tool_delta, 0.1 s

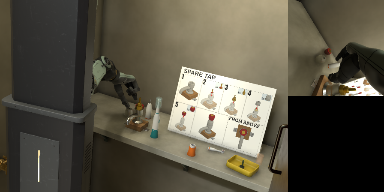R 12 662 1638, 49 87 -6, 41 -16 90, 39, tips 19 16 149, 20 96 150, 8 53 89, -13 48 79. Camera 758, 4 36 93, 99 -11 0

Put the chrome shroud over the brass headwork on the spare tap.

R511505501493496483499t500500500i500500501m500500500r500500500
